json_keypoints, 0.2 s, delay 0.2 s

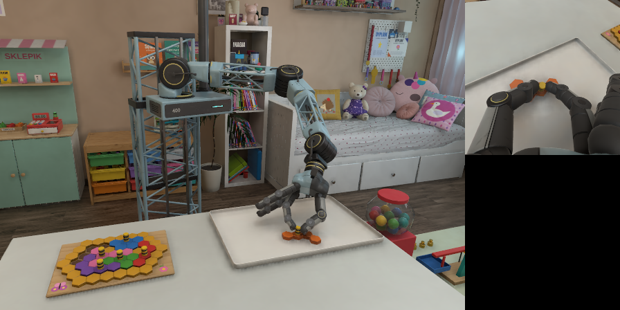R 866 19 42, 40 -66 -63, -80 -59 12, 10, tips 0 -18 176, 30 123 159, 0 15 178, -30 123 159. Camera 1459 -605 541, -79 52 -32, 54 84 2
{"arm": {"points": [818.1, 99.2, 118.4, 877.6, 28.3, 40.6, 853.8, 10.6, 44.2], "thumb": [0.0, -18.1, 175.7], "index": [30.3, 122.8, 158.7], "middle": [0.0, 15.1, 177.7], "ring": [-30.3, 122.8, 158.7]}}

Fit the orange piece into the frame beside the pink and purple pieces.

{"arm": {"points": [818.4, 99.0, 147.0, 873.9, 25.1, 69.8, 858.0, 13.3, 72.3], "thumb": [0.0, -3.9, 169.6], "index": [30.3, 109.7, 168.8], "middle": [0.0, -6.2, 168.4], "ring": [-30.3, 109.8, 168.8]}}
